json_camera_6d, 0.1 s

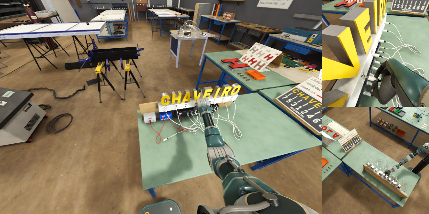R 293 12 884, -34 21 92, 94 7 33, 1, tips 16 34 106, 19 55 108, 7 45 63, -10 43 56, -22 42 51. Base. Head -11 46. Camera 794, 0 -70 -72
{"arm": {"position": [0.293, 0.012, 0.884], "rotation": [-0.004, -0.975, 0.223, 0.940, 0.073, 0.332], "gripper": 0.001, "thumb": [0.016, 0.034, 0.106], "index": [0.019, 0.055, 0.108], "middle": [0.007, 0.045, 0.063], "ring": [-0.010, 0.043, 0.056], "little": [-0.022, 0.042, 0.051]}, "base": [0.000, 0.000, 0.000], "head": [-0.200, 0.799]}

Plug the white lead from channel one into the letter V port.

{"arm": {"position": [0.294, 0.015, 0.886], "rotation": [-0.004, -0.975, 0.224, 0.940, 0.073, 0.333], "gripper": 0.000, "thumb": [0.017, 0.037, 0.105], "index": [0.020, 0.051, 0.106], "middle": [0.007, 0.045, 0.063], "ring": [-0.010, 0.043, 0.056], "little": [-0.022, 0.042, 0.051]}, "base": [0.000, 0.000, 0.000], "head": [-0.199, 0.799]}
